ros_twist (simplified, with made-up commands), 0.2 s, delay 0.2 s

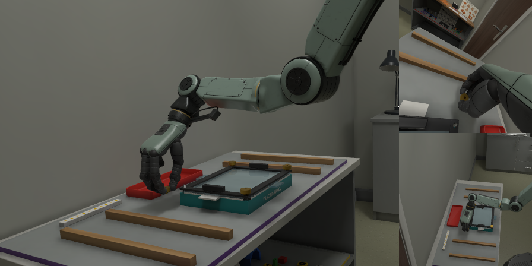R 614 -173 76, -1 0 -100, 65 76 0, 15, tips 20 38 148, 31 72 149, 8 74 149, -13 52 67. Base. Camera 275 878 370, 22 -96 -15, -97 -22 -6

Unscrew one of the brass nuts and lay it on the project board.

twist: {linear: {x: 0.004, y: 0.003, z: -0.078}, angular: {x: -0.02, y: 0.00, z: -0.52}}
gripper: {position: 0.001}
thumb: {thumb_x: 0.000, thumb_y: 0.000, thumb_z: 0.000}
index: {index_x: 0.000, index_y: 0.000, index_z: 0.000}
middle: {middle_x: 0.000, middle_y: 0.000, middle_z: 0.000}
ring: {ring_x: 0.000, ring_y: 0.000, ring_z: 0.000}
cmd_vel: {linear: {x: 0.000, y: 0.000}, angular: {z: 0.00}}
